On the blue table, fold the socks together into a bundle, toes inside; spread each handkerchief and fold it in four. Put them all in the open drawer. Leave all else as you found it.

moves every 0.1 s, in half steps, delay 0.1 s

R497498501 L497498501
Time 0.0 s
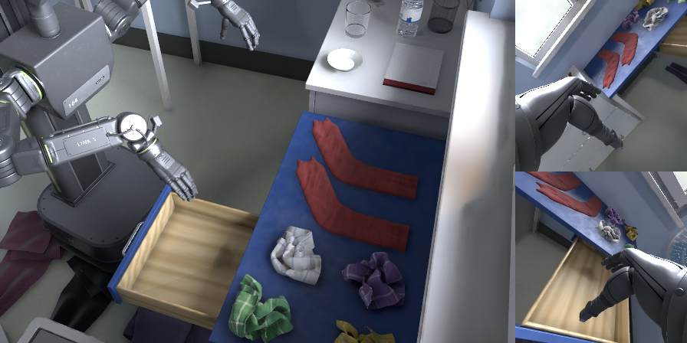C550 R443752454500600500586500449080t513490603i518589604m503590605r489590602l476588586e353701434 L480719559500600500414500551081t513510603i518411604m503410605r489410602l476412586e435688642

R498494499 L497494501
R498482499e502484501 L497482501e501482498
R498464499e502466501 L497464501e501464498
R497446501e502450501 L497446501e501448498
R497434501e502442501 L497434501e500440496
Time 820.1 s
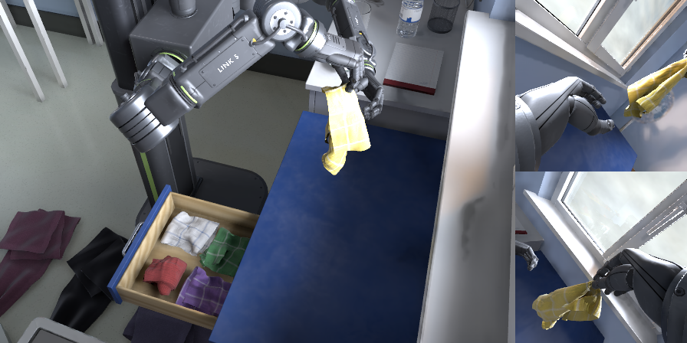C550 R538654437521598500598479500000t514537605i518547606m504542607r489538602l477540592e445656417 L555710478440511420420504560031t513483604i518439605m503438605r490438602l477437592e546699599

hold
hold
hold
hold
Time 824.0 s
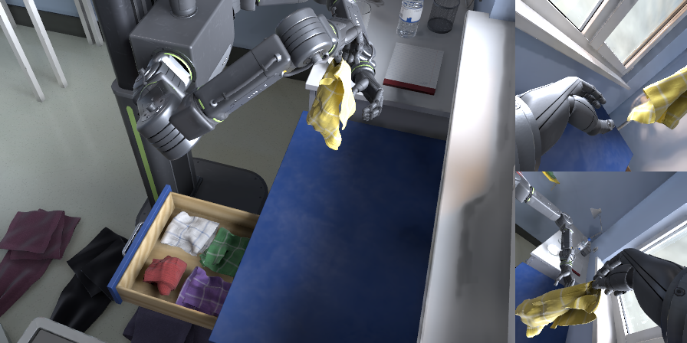C550 R535649449528593523544466583000t514537605i518547606m504542607r489538602l477540592e456660416 L555710478440508420420500560031t513483604i518439605m503438605r490438602l477437592e547698599

hold
hold
hold
hold
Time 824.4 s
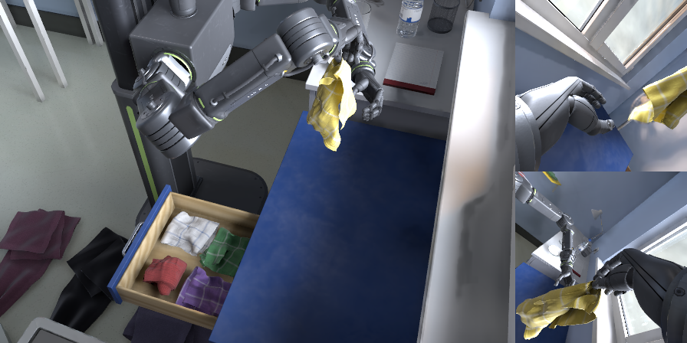C550 R535649449527593523544466583000t514537605i518547606m504542607r489538602l477540592e456660417 L555710478440508420420500560031t513483604i518439605m503438605r490438602l477437592e547698599

hold
hold
hold
hold
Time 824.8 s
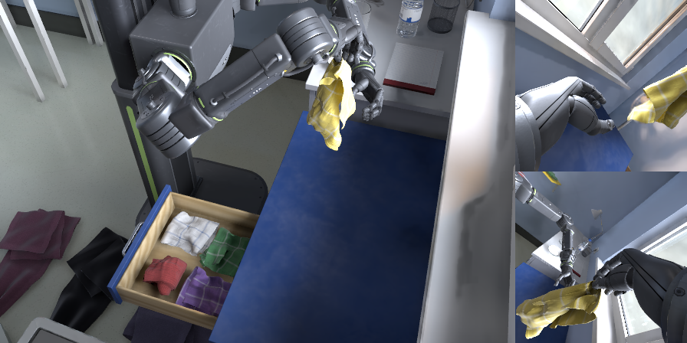C550 R535649449527593523544466583000t514537605i518547606m504542607r489538602l477540592e456660417 L555710478440508420420500560031t513483604i518439605m503438605r490438602l477437592e547698599

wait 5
L495502492496500502500t500503500i500497500m500497500r500497500l500496500
L490504482492498505500t500506500i500494500m500494500r500494500l500493500
L485508467489496507500i500494500
L481508458487496510500
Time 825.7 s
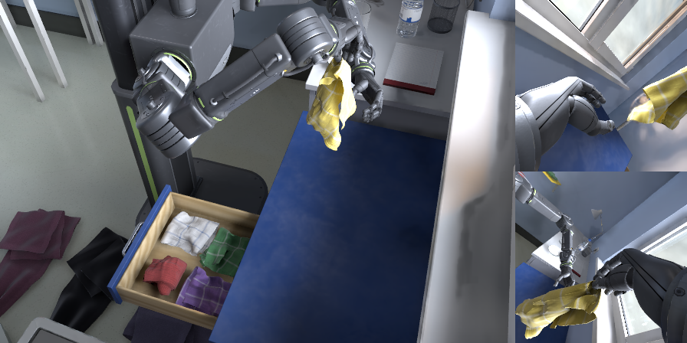C550 R535649449527593523544466583000t514537605i518547606m504542607r489538602l477540592e456660417 L555710477440507420420500560036t513485604i518436605m503436605r490435602l477434592e547701598

L480510452487494510500
L478508451485494509500
L477506450488494509500
L477504450489496507500
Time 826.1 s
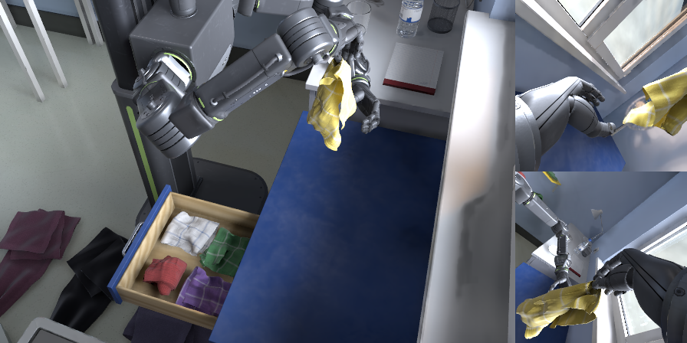C550 R535649449527593523544466583000t514537605i518547606m504542607r489538602l477540592e456660417 L552711469442498419419500558043t513488604i518432605m503432605r490432602l477430592e546713591

L477502450
L474500451496498502500
L471498452
L470496453
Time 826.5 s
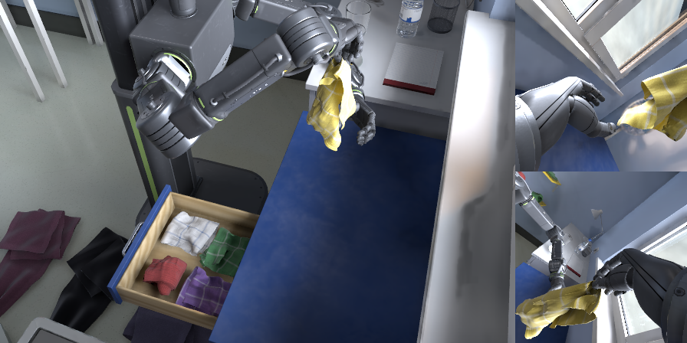C550 R535649449527593523544466583000t514537605i518547606m504542607r489538602l477540592e456660417 L548712460443492418418500557043t513488604i518432605m503432605r490432602l477430592e544722583

L469494455
L467494458
L470492465
L476492474
